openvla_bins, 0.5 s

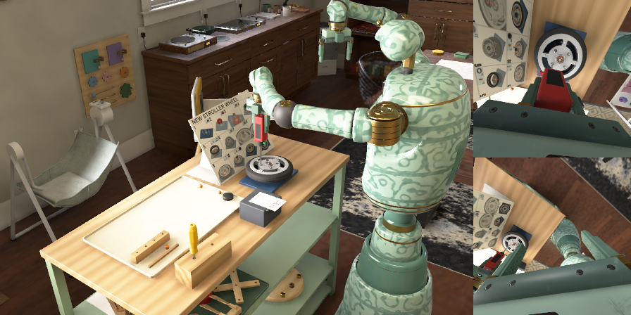R 413 -420 2021, 3 88 47, 98 -12 16, 110. L 99 -118 1928, 3 88 47, 81 25 -52, 42. Base. Camera 1050, -3 -88 -47

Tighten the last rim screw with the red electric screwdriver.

128 128 128 128 128 128 255 127 120 124 129 140 134 73 128 128 128
